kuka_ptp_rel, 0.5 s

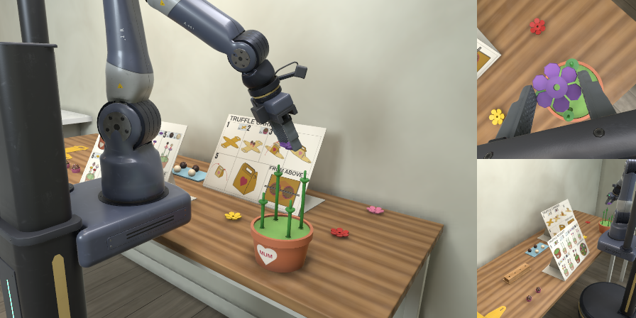R joints 63 5 118 27 36 127, 279 -290 296, 43 -23 -87, -48 -87 0, 50. Torso joints 575. Base. Camera -421 -701 475, 75 60 -27, 63 -78 2

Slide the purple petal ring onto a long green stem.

GRIP(44.4)
SET_base({forward 0.5, left -12.5, turn_left 0.00})
